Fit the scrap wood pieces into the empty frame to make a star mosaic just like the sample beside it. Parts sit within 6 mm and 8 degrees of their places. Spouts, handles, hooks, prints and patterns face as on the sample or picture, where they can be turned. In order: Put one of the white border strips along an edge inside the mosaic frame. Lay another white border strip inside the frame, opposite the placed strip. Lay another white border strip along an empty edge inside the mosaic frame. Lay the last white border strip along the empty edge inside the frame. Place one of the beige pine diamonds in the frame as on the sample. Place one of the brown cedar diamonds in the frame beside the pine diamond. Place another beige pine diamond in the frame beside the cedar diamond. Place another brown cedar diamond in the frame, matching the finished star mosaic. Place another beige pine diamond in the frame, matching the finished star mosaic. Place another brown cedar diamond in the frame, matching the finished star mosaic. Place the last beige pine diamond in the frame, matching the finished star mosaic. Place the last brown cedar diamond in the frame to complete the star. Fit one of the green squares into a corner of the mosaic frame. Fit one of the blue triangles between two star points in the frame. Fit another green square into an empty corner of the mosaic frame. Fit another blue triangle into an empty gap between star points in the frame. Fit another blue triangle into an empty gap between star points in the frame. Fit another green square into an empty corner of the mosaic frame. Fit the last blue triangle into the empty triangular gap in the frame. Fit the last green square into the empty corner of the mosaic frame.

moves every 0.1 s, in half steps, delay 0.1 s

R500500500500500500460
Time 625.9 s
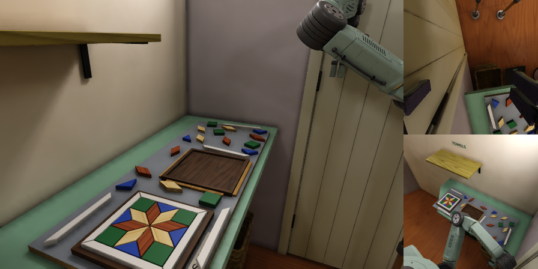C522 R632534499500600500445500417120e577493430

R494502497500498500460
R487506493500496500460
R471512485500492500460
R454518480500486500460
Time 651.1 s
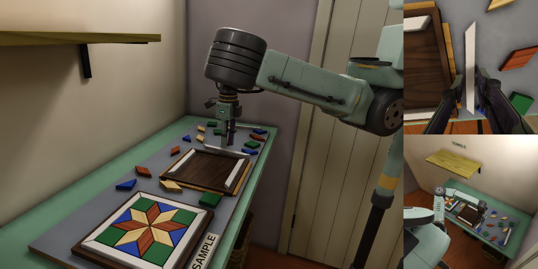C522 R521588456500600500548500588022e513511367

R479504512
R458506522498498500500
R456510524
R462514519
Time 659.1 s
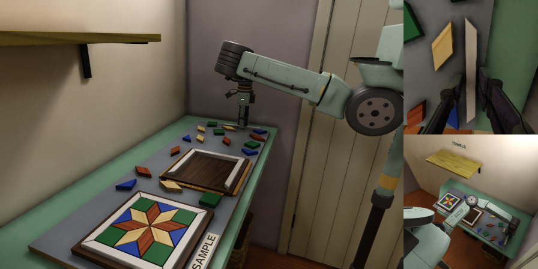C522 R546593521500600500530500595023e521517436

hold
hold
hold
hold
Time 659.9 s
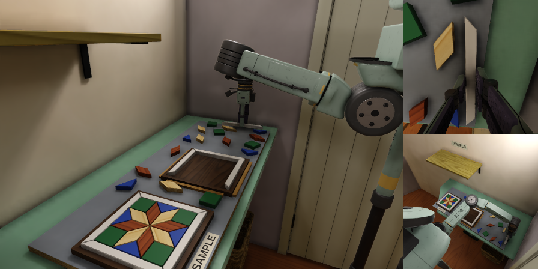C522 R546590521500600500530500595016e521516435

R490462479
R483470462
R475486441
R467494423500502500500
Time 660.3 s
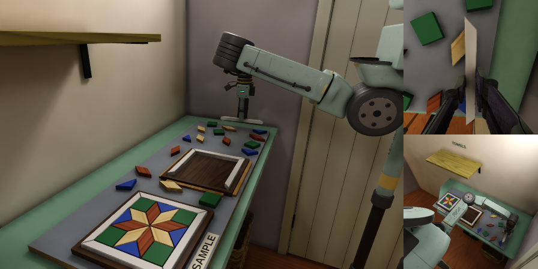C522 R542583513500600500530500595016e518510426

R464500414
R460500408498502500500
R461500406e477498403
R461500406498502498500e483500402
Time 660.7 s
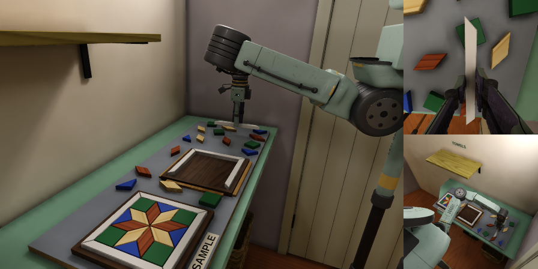C522 R534583493499600500532500595016e512508406

R461500406e489496401
R460500408500502500500
R461502406500504500500
R461500404
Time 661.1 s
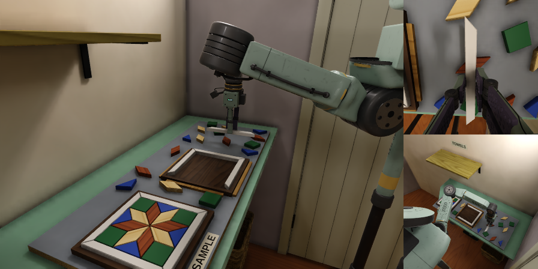C522 R525583472500600501534499594016e511507383

R459500404498502500500
R459500406
R460500408498502500500
R461500406
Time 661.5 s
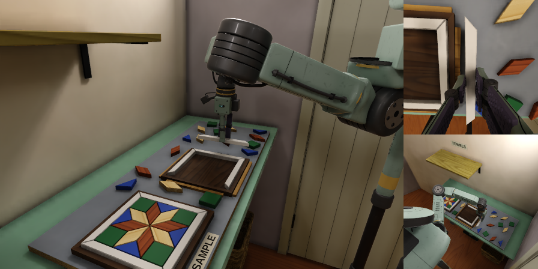C522 R517583453500600501535499594016e514507366

R461500406498502500500
R459500406
R460500408500502500500e544514420
R461502406e547516422
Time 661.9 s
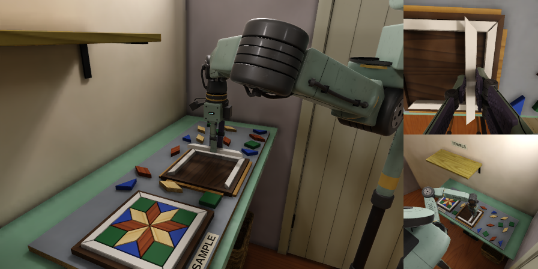C522 R507583430500600501537499593016e525509342

R461506406498502500500e546516432
R462510410
R465512420498502500500
R472512433
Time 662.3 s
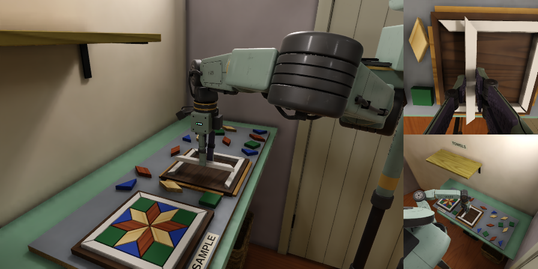C522 R499585410500600500538500593016e535513328

R480510454500502502500
R488508473
R495504489
R498500498
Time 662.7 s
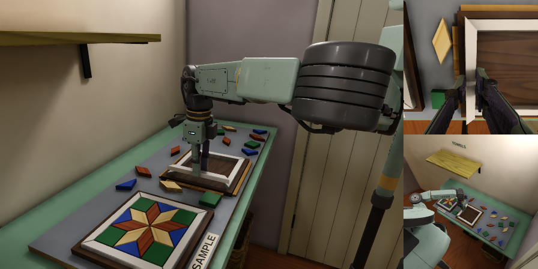C522 R496586403500600500539500592016e539514324

hold
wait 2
R500506502
R498512502
R498514500
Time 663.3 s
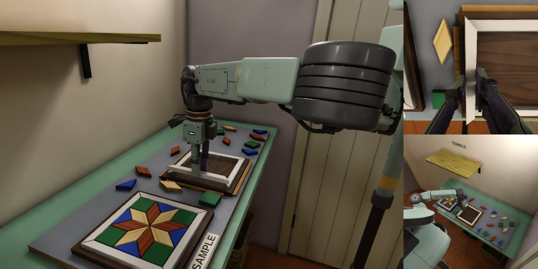C522 R496587404500600500539500592016e538515324

R500514500
R500514500
R500512500
R500510500
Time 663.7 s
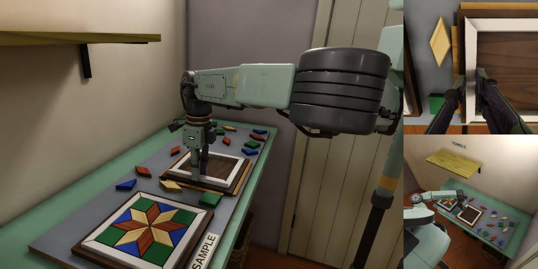C522 R496590404500600500539500592016e538516324

R500506500
R500502500
hold
hold
R500500500500500498510
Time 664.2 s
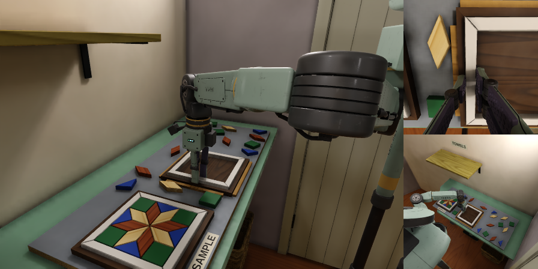C522 R496591404500600500539500592016e538517324

R500500500500500498507
R500500500500500500500
hold
hold
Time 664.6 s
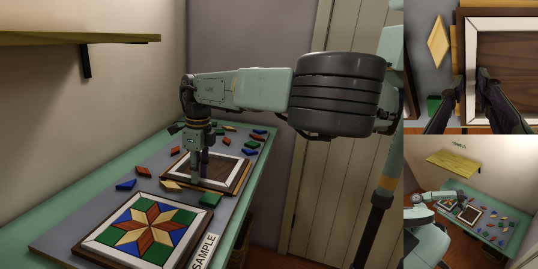C522 R496591404500600500539500592023e537517324

hold
R500494500
R498486500500498500500
R482478494500492500500
R461476488500486500489
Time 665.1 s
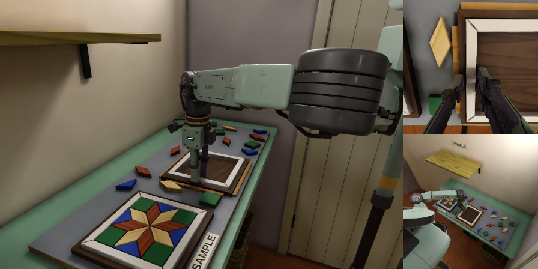C522 R495588403500600500536500593023e538515325

R436484480500476500500
R420492477500468500500
R434498480500474500500
R457500486500484500500
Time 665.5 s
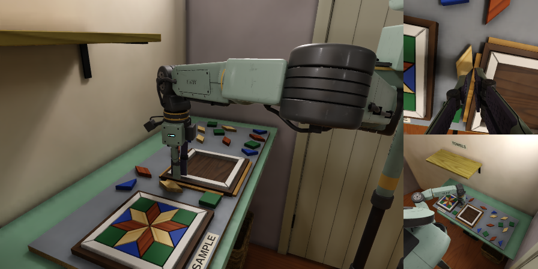C522 R481586399500600500519500598012e536515327

R478500494500492502500
hold
hold
hold
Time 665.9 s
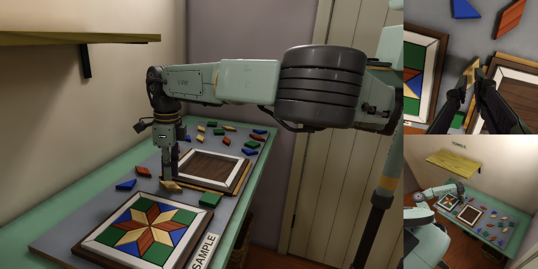C522 R477586398500600500514500599012e534515328

R502510498
R504520498
R504524500500502500500
R504522500
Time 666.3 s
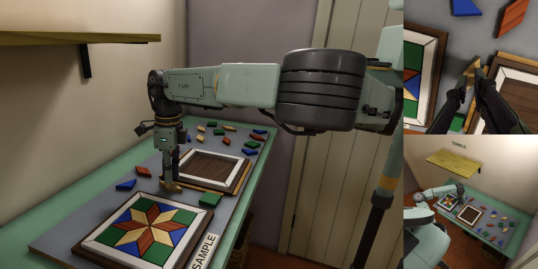C522 R478589398500600500514500599012e534516328

R502516500
R500508498
R499504494
R495504489
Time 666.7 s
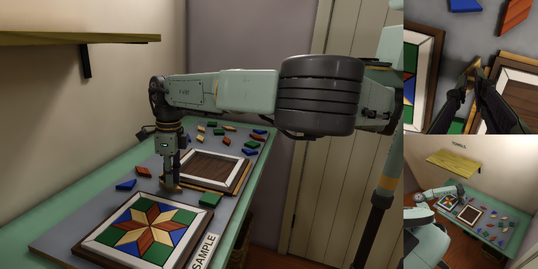C522 R478592397500600500515500599012e534518327

R494504483
R492504479
R492504481
R493502487
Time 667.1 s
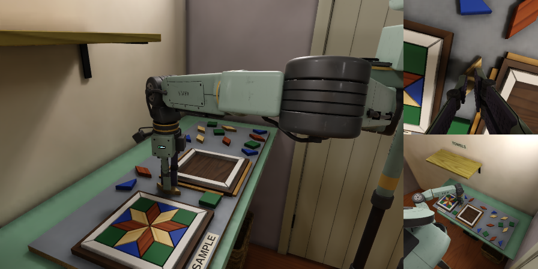C522 R476592394500600500515500599012e535518326

R497496492
R498488496498500500525
R498482500
R496484502
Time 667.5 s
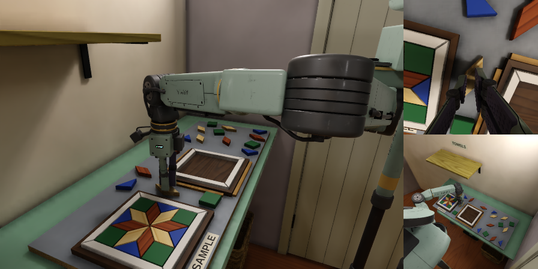C522 R476589393500600500515500599019e536517326

R496488502
hold
R500498500
hold
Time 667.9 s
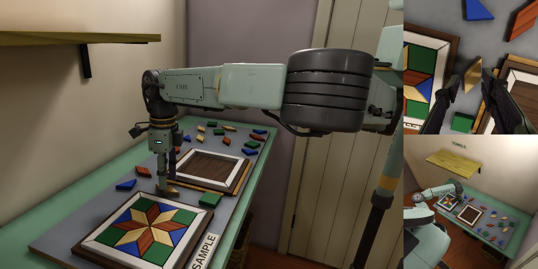C522 R475588393500600500515500599037e535516326

hold
R496510504
R491518507
R493522507500498500500
R498520504
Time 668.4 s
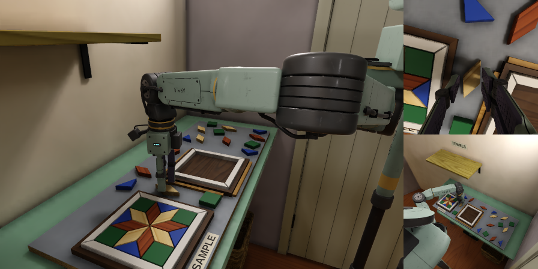C522 R474591394500600500514500599037e534518327

R498516500
R500510498
hold
hold
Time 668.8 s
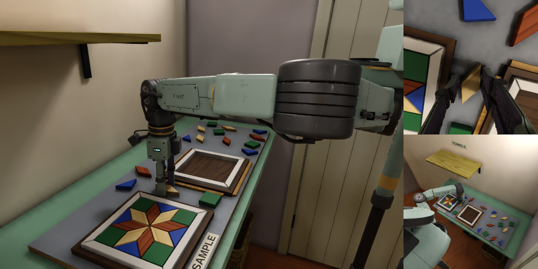C522 R474593394500600500514500599037e534519327

R500500500500500500486
hold
hold
hold
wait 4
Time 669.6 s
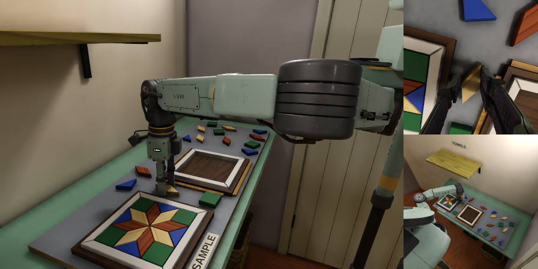C522 R474593394500600500514500599031e534519327

hold
hold
hold
hold
R500490500
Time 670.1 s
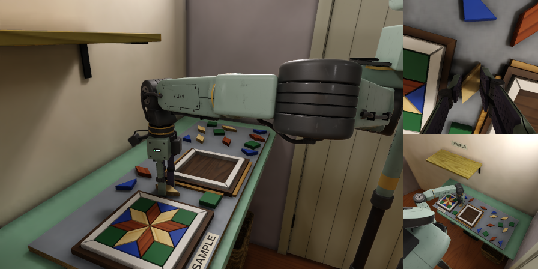C522 R474593394500600500514500599030e534519327

R500480500
R506470503500502500500
R513464509
R530466521500506500500
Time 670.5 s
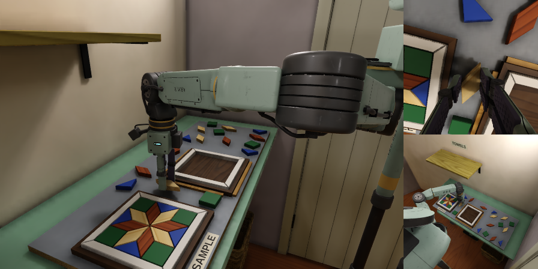C522 R475587395500600500515500599030e535516327

R547476530500510500500
R568488542500514498500
R582498550500518498500
R589504556500518500500e498498502
